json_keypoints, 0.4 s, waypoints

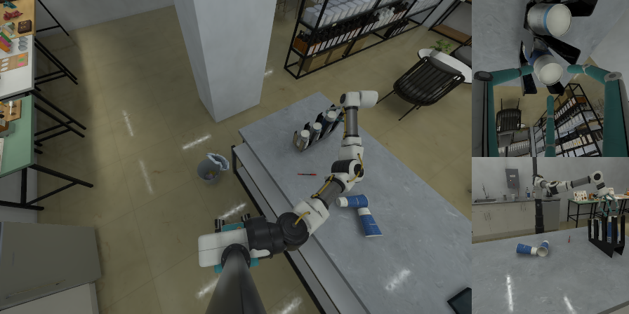R 659 -776 1234, 46 -19 -87, 88 22 42, 72, tips 0 -42 199, 37 21 199, -37 21 199. Base. Head -9 63. Camera 39 -23 2040, 45 -6 -89, -15 -99 -1
{"arm": {"points": [603.8, -753.2, 1338.4, 618.6, -786.2, 1215.1, 699.7, -765.5, 1253.7], "thumb": [0.0, -42.2, 199.4], "index": [36.8, 21.2, 199.4], "middle": [-37.2, 21.4, 199.2]}, "base": [0.0, 0.0, 0.000], "head": [-0.152, 1.100]}

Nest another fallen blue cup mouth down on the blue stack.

{"arm": {"points": [500.5, -768.1, 1388.5, 508.3, -802.5, 1261.7, 603.3, -778.3, 1307.0], "thumb": [0.0, -51.2, 199.4], "index": [44.0, 25.3, 199.4], "middle": [-44.2, 25.4, 199.2]}, "head": [-0.152, 1.098]}
